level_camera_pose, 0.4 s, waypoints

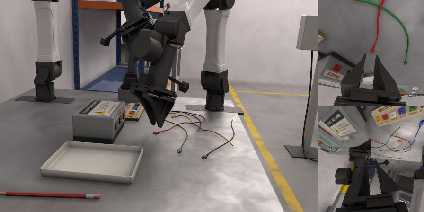R -71 126 940, 32 73 -60, 42 45 79, 20. L 8 277 794, -23 94 -25, 68 -3 -74, 24. Camera 1168, 1 28 96, 100 -4 0
R482531485532573440542545579020 L502569448477594475568497426024

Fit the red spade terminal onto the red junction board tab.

L501573447477594475568497426024
